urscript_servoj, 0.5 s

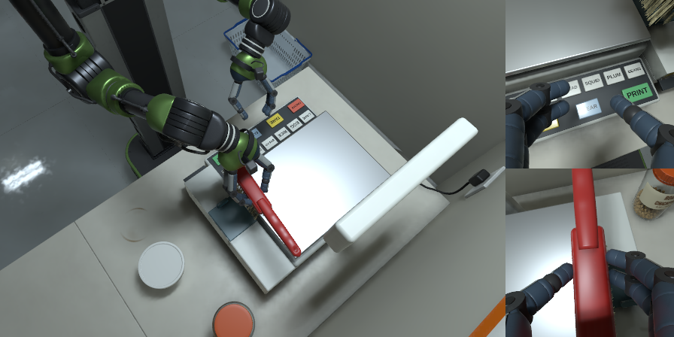R joints -15 6 111 27 -72 100, 605 -59 228, 59 -6 -81, -10 -99 0, 30, tips 0 -23 145, 12 24 147, -12 24 146. L joints -2 -21 129 50 -87 63, 422 93 186, 58 -24 -78, -37 -93 1, 41, tips 0 30 146, 12 -28 147, -12 -28 147. Torso joints 816. Camera 793 -245 984, -29 27 -92, 62 78 3
servoj([-0.2668, 0.1028, 1.9338, 0.4773, -1.2580, 1.7456]) # right
rq_move(193) # right
set_thumb([0.000, -0.023, 0.145]) # right
set_index([0.012, 0.024, 0.147]) # right
set_middle([-0.012, 0.024, 0.146]) # right
servoj([-0.0384, -0.3708, 2.2436, 0.8807, -1.5232, 1.0953]) # left
rq_move(172) # left
set_thumb([0.000, 0.030, 0.146]) # left
set_index([0.012, -0.028, 0.147]) # left
set_middle([-0.012, -0.028, 0.147]) # left
set_torso([0.816])

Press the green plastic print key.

servoj([0.0054, -0.0635, 2.0949, 0.5744, -1.3273, 1.6219]) # right
rq_move(222) # right
set_thumb([0.000, -0.009, 0.140]) # right
set_index([0.012, 0.011, 0.143]) # right
set_middle([-0.012, 0.012, 0.143]) # right
servoj([0.2357, -0.4160, 2.3404, 0.8640, -1.5543, 1.1489]) # left
rq_move(130) # left
set_thumb([0.000, 0.042, 0.146]) # left
set_index([0.012, -0.041, 0.147]) # left
set_middle([-0.012, -0.041, 0.147]) # left
